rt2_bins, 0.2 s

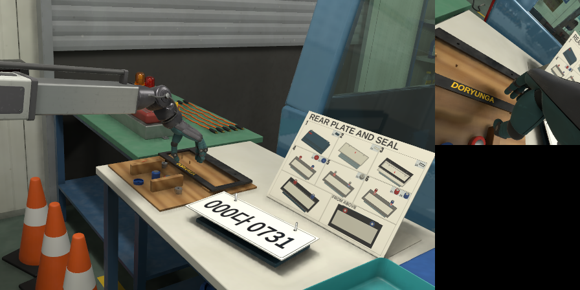R 872 -242 892, 0 0 -100, 75 -66 0, 53, tips 15 14 122, 21 82 123, 4 82 122, -13 83 119, -27 84 106. Base. Camera -343 -959 1444, 84 43 -34, 47 -88 8

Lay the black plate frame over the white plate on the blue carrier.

0 128 130 129 128 128 128 110 128 128 128 128 128 128 128 128 128 128 128 128 128 128 128 131 120 130
